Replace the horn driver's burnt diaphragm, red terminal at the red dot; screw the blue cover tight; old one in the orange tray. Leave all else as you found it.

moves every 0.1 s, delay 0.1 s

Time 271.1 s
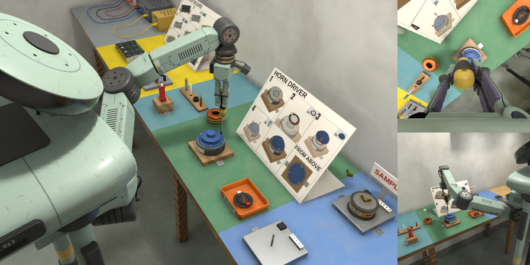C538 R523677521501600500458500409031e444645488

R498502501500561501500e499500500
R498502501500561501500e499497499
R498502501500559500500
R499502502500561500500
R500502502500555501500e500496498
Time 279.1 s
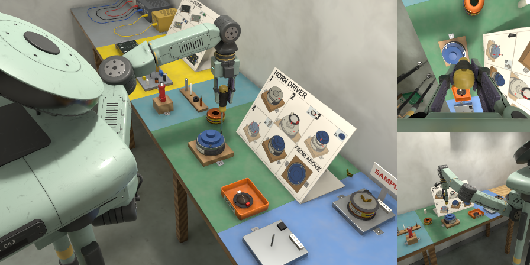C538 R523676522500600500593500538031e444634483

R498500500500441500500
R499500500500445500500e499500500
R499499500500466500500
R500500500500487500500e500505502
hold
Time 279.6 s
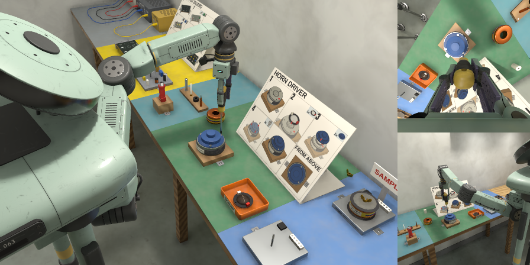C538 R522675522500600500531500595031e443635484

hold
R500503500
R500505500500505500500
R500505501500525500500
R501503500500547500500
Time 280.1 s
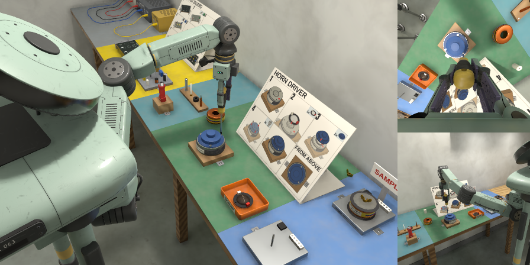C538 R522677522500600500538500593031e443636484

R502502500500558500500
R502502500500560500500
R501502500499559500500
R501502500499560500500
R501502499499560500500
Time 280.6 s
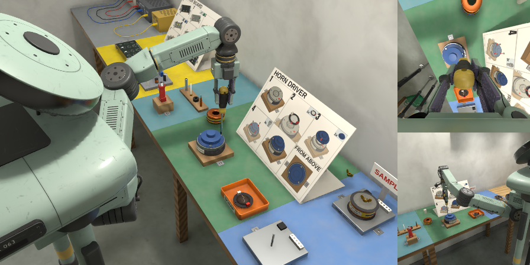C538 R523677522500600501599500511031e444641487

R501502499499558500500
R500502499499551500500
R500502499499541500500
R500502499500537500500e497498499
R500502499500537500500
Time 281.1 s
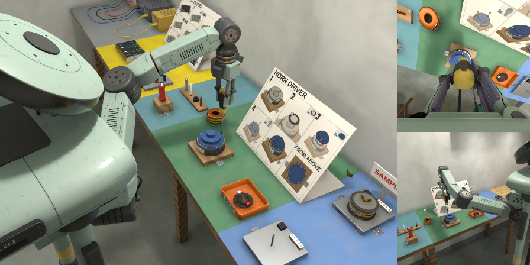C538 R523677522500600500568500427031e445645488

R499502499499536500500
R500502499499536500500
R500502499500536500500
R499502499500535500500e498497499
R499502499500536500500e497492497
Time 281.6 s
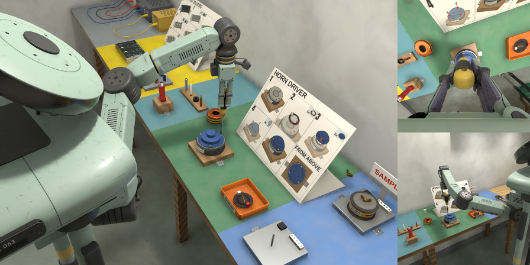C538 R523677521500600500507500400031e444646489

R499502499500536500500
R499502500500536501500
R499502500499536501500
R499502500499536501500
R499502500500535500500e499495499
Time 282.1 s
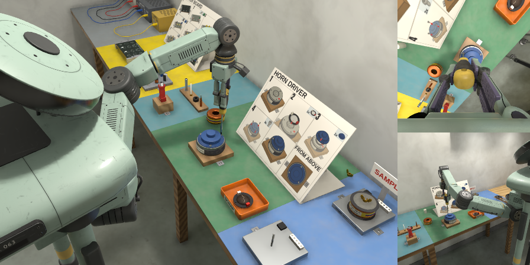C538 R523677521500600500449500414031e444646488

R499502500500527500500
R499502500500518500500
R500502500500514501500
R500500500500500500500
hold
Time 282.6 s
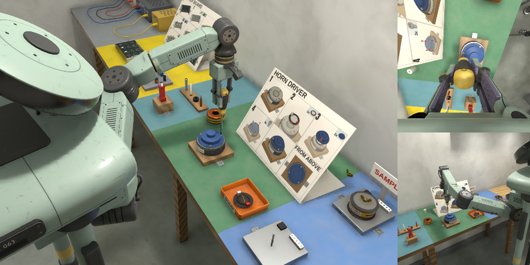C538 R522677521500600500417500444031e443645488

hold
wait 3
R501496500
R501492500500500501500
R501490500
R501490499500499500500
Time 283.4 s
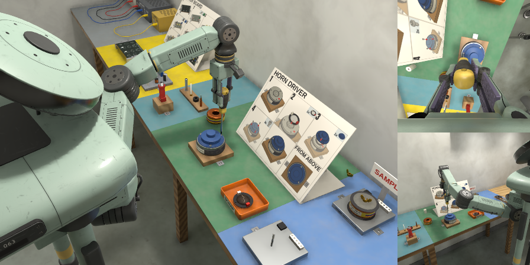C538 R523675521500600500420500440031e444644488

R505487494500494499500
R511483486500487499500
R520485476499478499500
R528489468499471499500
R534495460499465499500
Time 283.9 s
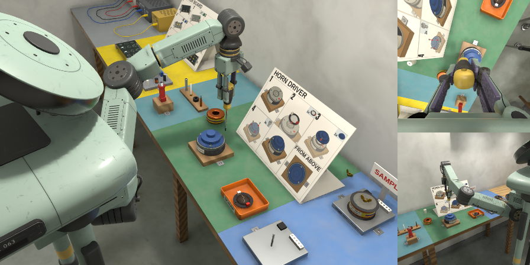C538 R527668515501600499433501425031e447639486

R537498456499462498500
R538499455499461497500
R538500454499460497500e524492494
R538500455500460497500e527497495
R538500456500461497500e531502496
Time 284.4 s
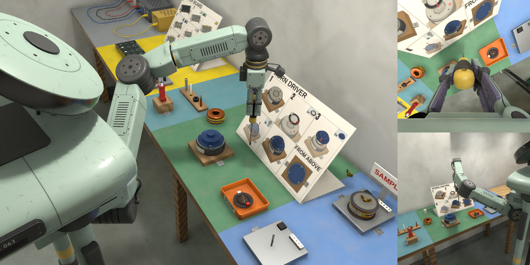C538 R547667492505600501498501400031e459633482

R538499456500461497500e534499492
R538500455501460497500e538500489
R538500455502459498500e541498484
R537500456501460498500e544501482
R537499456502460498500e545499477
